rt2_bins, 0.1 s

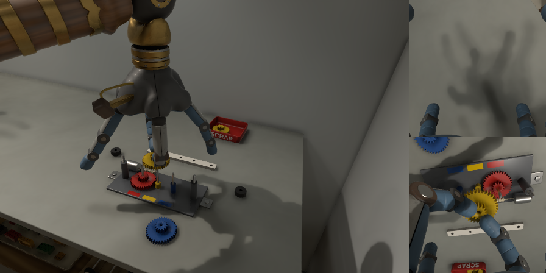R 500 -585 89, 1 0 -100, 80 60 1, 12, tips 0 -15 163, 128 0 172, 1 16 163, -116 0 177. L 516 75 134, -13 -71 -69, -94 -12 31, 195, tips 0 110 179, 110 0 179, 0 -110 179, -110 0 179. Base. Camera 142 -796 374, 82 26 -50, 34 -94 6

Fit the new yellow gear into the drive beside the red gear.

0 128 128 125 128 128 128 255 128 128 128 128 128 128 128 128 128 128 128 128 128 128 128 128 128 128 0 128 128 128 128 128 128 128 128 128 128 128 128 128 128 128
